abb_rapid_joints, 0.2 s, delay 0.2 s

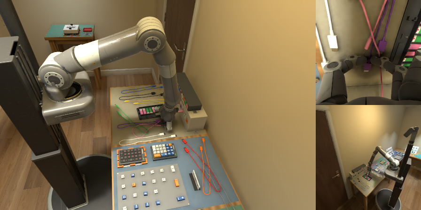R joints 19 61 13 104 -12 19 -95, 559 -25 804, 2 16 -99, 9 98 16, 8, tips 0 -16 156, 30 125 157, 0 15 160, -30 125 157. Torso joints 900. Base. Camera 150 -727 1716, 33 66 -68, 92 -39 7
MoveAbsJ [18.7,61.0,12.6,104.3,-11.9,19.1,-95.0], vmax, fine, tool0;
g_MoveTo 7.7;
Set_thumb [0.0,-16.0,156.3];
Set_index [30.3,124.7,156.9];
Set_middle [0.0,15.0,159.8];
Set_ring [-30.3,124.5,157.1];
Set_torso [900.1];
Set_base [0.0,0.0,0.0];

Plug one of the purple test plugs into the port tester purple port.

MoveAbsJ [18.8,61.4,12.7,104.1,-12.0,19.0,-95.1], vmax, fine, tool0;
g_MoveTo 0.6;
Set_thumb [0.0,-13.2,157.6];
Set_index [30.3,125.1,157.2];
Set_middle [0.0,10.0,159.8];
Set_ring [-30.3,124.7,156.9];
Set_base [0.1,0.0,0.0];
